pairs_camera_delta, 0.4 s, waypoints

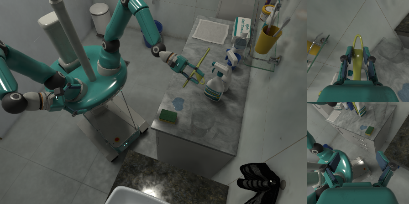R -288 -13 816, 73 -7 68, 29 93 -22, 96. L 207 -111 907, 78 60 -18, -48 76 43, 30. Camera 1044, -4 -53 -85

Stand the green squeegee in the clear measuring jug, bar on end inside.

R: position x=+0 y=+0 z=+0 | L: position x=+3 y=+99 z=-100 rotation rx=+0.2 ry=+17.1 rz=-8.2 grip=-30
